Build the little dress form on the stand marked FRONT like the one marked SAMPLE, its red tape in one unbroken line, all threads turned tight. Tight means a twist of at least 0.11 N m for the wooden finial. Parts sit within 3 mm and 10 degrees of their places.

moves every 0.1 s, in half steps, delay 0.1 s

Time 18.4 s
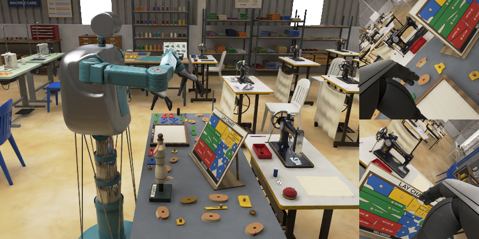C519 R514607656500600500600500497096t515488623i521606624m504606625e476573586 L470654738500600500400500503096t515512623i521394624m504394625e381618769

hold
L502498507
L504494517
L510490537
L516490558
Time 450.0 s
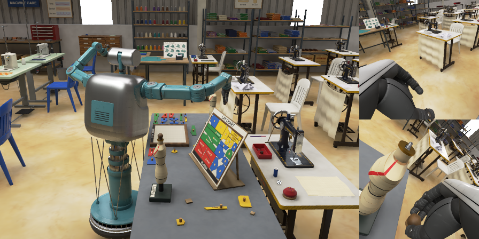C519 R581655798501600500529500596017t515528624i523561625m507560625e528623723 L373611907555582484473500404019t515477624i516429625m507457574e297620856

R471398531499464502500e509458555
R467408548499466502500e508454567
R462422560499472502500e504456566
R464438561500482500500
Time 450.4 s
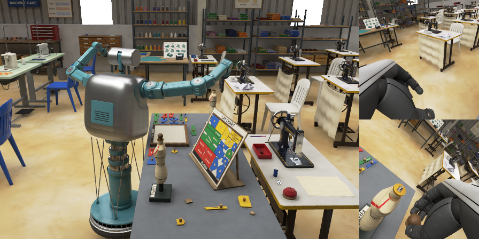C519 R575635805500600500504500600017t515528624i523561625m507560625e530616733 L373612907555582484473500404019t515477624i516429625m507457574e297621857

R467458551
R477484533
R488500521
R495506509
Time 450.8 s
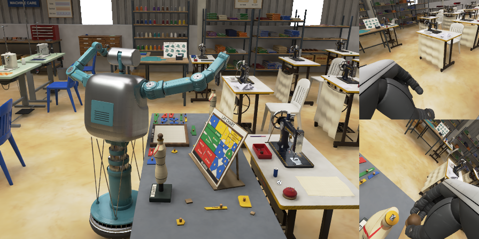C519 R569628814500600500499500600017t515528624i523561625m507560625e530610742 L373611907555582484473500404019t515477624i516429625m507457574e297621857

hold
hold
hold
R496502502
R492504501
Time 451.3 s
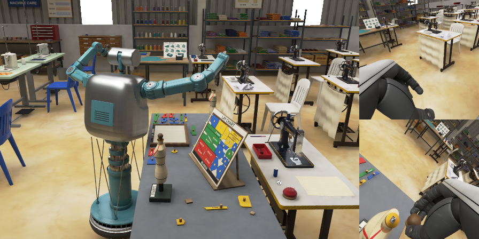C519 R568628815500600500499500600017t515528624i523561625m507560625e530610742 L373611907555582484473500404019t515477624i516429625m507457574e297621857

R487508500
R483512499503502500500
R480514499
R482514500503500500500
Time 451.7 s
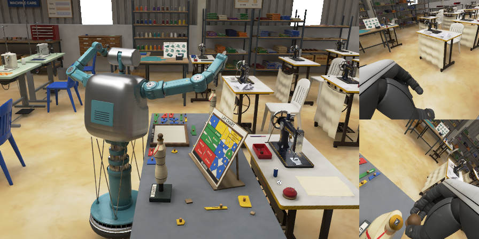C519 R566630815500600501499499600017t515528624i523561625m507560625e530612739 L373611907555582484473500404019t515477624i516429625m507457574e297621857

R486512501
R490510499
R496508499
R500506500
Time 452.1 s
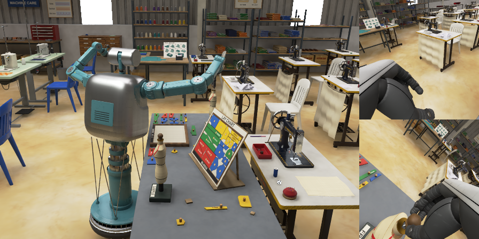C519 R562633815501600502499498600017t515528624i523561625m507560625e530614736 L373611907555582484473500404019t515477624i516429625m507457574e297621857

R500504500
R500504500
R500506500
R500506500
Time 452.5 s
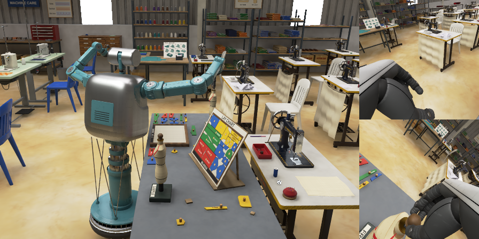C519 R562634815500600502499498600017t515528624i523561625m507560625e530615735 L373611907555582484473500404019t515477624i516429625m507457574e297621857

R500504500
R500502500
hold
hold
R502502501501522498500
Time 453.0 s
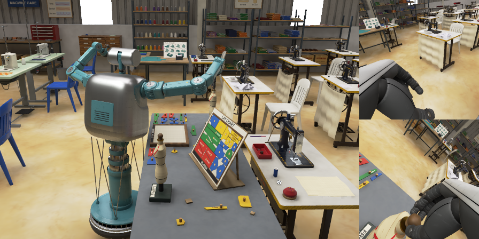C519 R562634815500600502499498600017t515528624i523561625m507560625e530615735 L373611907555582484473500404019t515477624i516429625m507457574e297621857

R502504501500548500500
R501504498500576500500t501511498i500497499
R500504500500598500500
R500504500500608500500
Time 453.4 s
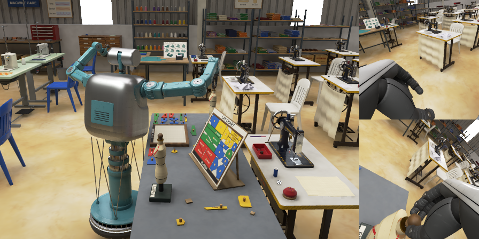C519 R562635815502600502539498592017t515528624i524560625m507560625e530616731 L373611907555582484473500404019t515477624i516429625m507457574e297621857

R502504501500610500500e501480524
R502504501500610500500
R500502500498610499500
R500504500498610499500t503510497m499493497
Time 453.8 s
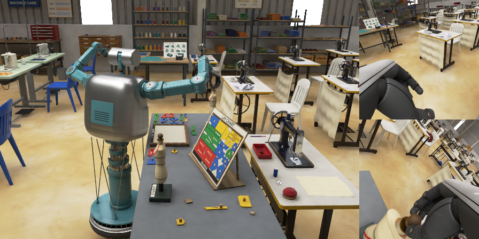C519 R563635815502600501593498536017t514529624i524560625m507560625e530613735 L373611907555582484473500404019t515477624i516429625m507457574e297621857

R500504500498610499500
R499504502498606499500e486458591
R499506502497602500500e472432586
R499504502497602500500e456418589
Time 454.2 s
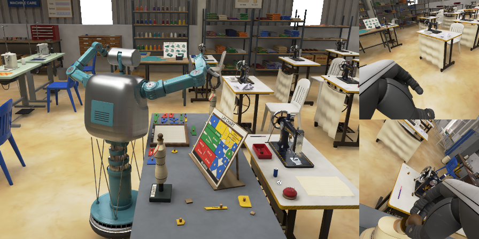C519 R563635815501600499592498460016t515529624i524561625m506560625e529606753 L373611907555582484473500404019t515477624i516429625m507457574e297621857

R500502500498606499500e444424600
R500502500498592499500e445450595
R500500500500570497500t501507499m500494498e455474577
R502500501501540498500t500503499i500499499m500498499
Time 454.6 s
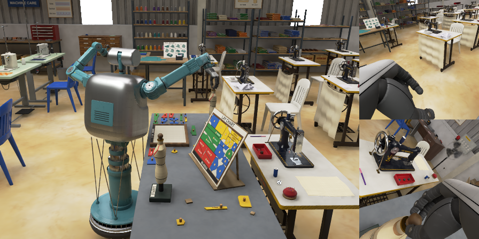C519 R562635814500600497546497411016t516529624i524561625m506560625e519591772 L373612907555582484473500404019t515477624i516429625m507457574e297621857

Rt500500499i500501500m500501500
Rt501499500
Rt501499500i500502500m500501500
Rt501498500i500503500m500502500
Rt500497500i500504500m500504500
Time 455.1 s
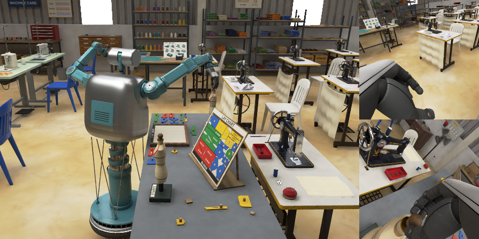C519 R563635815500600498535498406020t516527624i524563625m506562625e516591778 L373611907555582484473500404019t515477624i516429625m507457574e297621857

hold
R500500500500498500500t500499500i500503500m500503500
R498500499500482500500i500503500m500503500
R500500500502462501500
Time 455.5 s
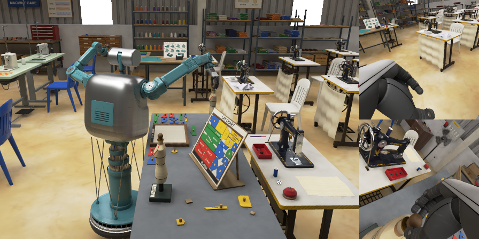C519 R563635815500600497537497407027t516525624i524567625m506566625e516591778 L373611907555582484473500404019t515477624i516429625m507457574e297621857

R501500498505438504500e523490430
R503500497509416508500m500501500e536506405
R504500498511404512500e539526392
R504500501511400518500e538544403
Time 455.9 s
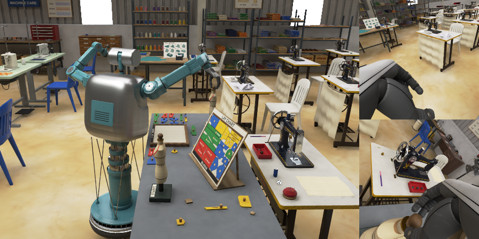C519 R563635815497600501578503437029t516525624i524568625m506568625e521589764 L373611907555582484473500404019t515477624i516429625m507457574e297621857

R504498501509400518500
R506500502504402517500
R503500503501402514500
R500500506499400510500e513540466
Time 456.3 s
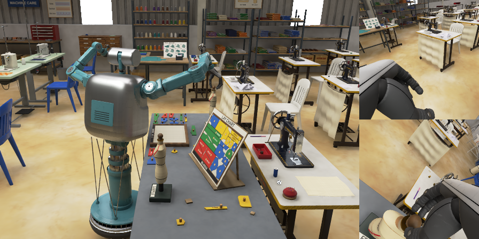C519 R563635815484599499599516505029t516525624i524569625m506569625e527598746 L373611907555582484473500404019t515477624i516429625m507457574e297621857

R499500504499400504500
R499502504499400502500
R497500503500400500500
R496500502500400500500t499501500
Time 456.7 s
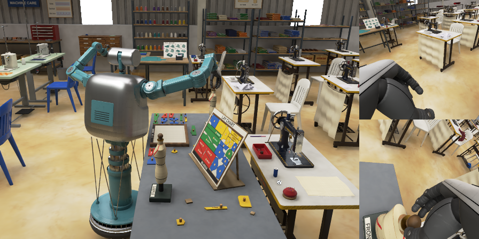C519 R563635816486598486570519569029t516524624i524569625m506569625e529605741 L373611907555582484473500404019t515477624i516429625m507457574e297621857

R496500502500400500500e499498510
R496500502500400500500
R496500502500400500500
R494502500500400500500
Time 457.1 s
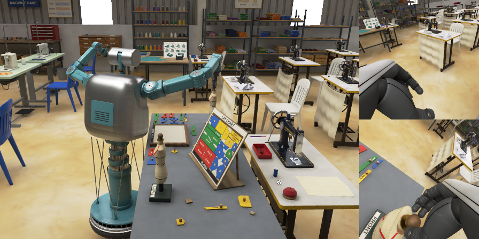C519 R562635816499598481506519598029t515525624i524569625m506569625e529605743 L373611907555582484473500404019t515477624i516429625m507457574e297621857

R496502499500400500500
R494500498500400500500i500499500m500499500e490488573
R496500499500416500500t500499500i500495500m500496500
R496498499498438499500
